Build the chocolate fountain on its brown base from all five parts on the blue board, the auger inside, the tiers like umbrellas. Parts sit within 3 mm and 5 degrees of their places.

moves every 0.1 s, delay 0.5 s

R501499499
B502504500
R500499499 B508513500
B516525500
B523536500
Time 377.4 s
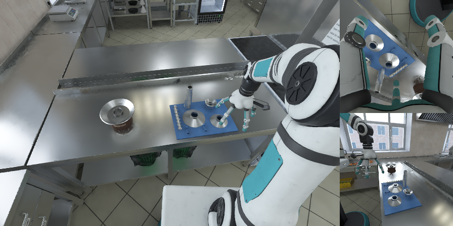C551 R579650372500600500400500502158t500410647i585472647m553573647r447573647l415472647e556533289

B528544500
B531548500
B531548500
B529545500
B525538500
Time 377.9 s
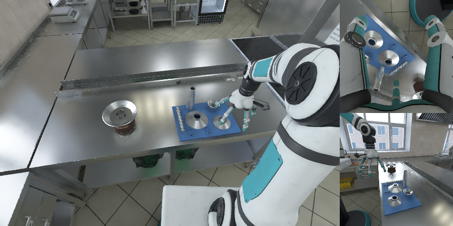C551 R578650373500600500400500502158t500410647i585472647m553573647r447573647l415472647e554534290

B519529500
B511518500
hold
R503499497
hold
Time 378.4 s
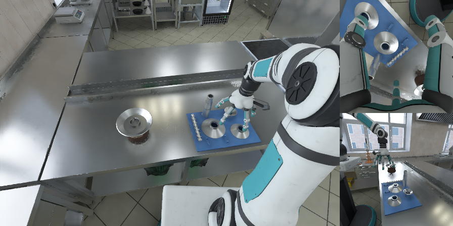C551 R579650372500600500400500502158t500410647i585472647m553573647r447573647l415472647e559533287

hold
hold
hold
hold
hold
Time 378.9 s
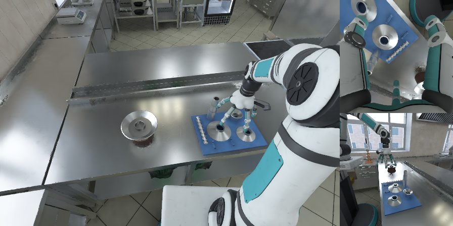C551 R580649372500600500400500502158t500410647i585472647m553573647r447573647l415472647e556533288

R499502507t500502500i498501500m499498500r501498500l502501500
R498505518t500506500i494502500m497495500r503495500l506502500
R496508530t500509500i492503500m495493500r505493500l508503500
R494511539t500510500i491503500m494492500r506492500l509503500
R493513544t500509500i490503500m494492500r506492500l510503500
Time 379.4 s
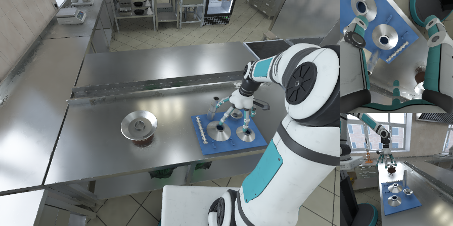C551 R579650372500600500400500502158t500410647i585472647m553573647r447573647l415472647e556533289

R494512544t500507500i490503500m494492500r506492500l510503500
R494512544t500505500i490503500m494491500r506491500l510503500
R493512544t500505500i490503500m493491500r506491500l510503500
R493512544t500506500i490503500m493491500r507491500l510503500
R494511541t500507500i490503500m493491500r507491500l510503500
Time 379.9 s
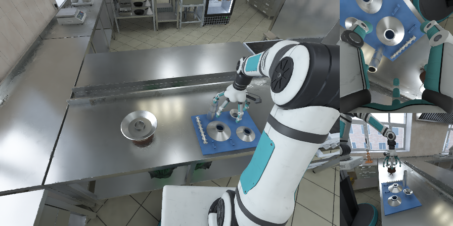C551 R577653385500600499400500502145t500419647i577475647m548565647r452565647l423475647e557538300

R496509532t500508500i489504500m494491500r507491500l511504500
R497506521t500509500i489504500m494491500r507491500l511504500
R498502510t500509500i489504500m493491500r507491500l511504500
Rt500509500i489503500m493491500r507491500l511503500
Rt500508500i489503500m493490500r507490500l511503500
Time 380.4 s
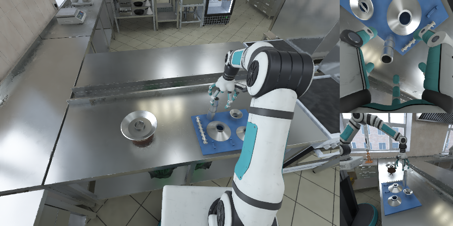C551 R573661410500600499400500502117t500430647i562480647m538552647r462552647l438480647e558552320

Rt500509500i495502500m497495500r503495500l505502500
R501499499t500510500i494502500m497495500r503495500l506502500
Rt500511500
Rt500504499i494502498m496495498r504495498l506502498
R502498498t500514495i479507492m487483492r513483492l521507492
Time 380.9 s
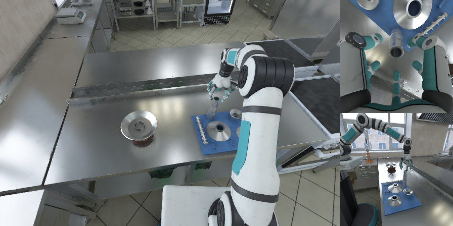C551 R571664421500600499400500502086t500443647i546485647m528539647r472539647l454485647e558560328

Rt500503500i501500500m500501500r500501500l499500500
Rt500505499i496501499m498497499r502497499l504501499
R500499499t500497502i510497503m506509503r493509503l490497503
Ri506498502m504505502r496505502l494498502
R500504499
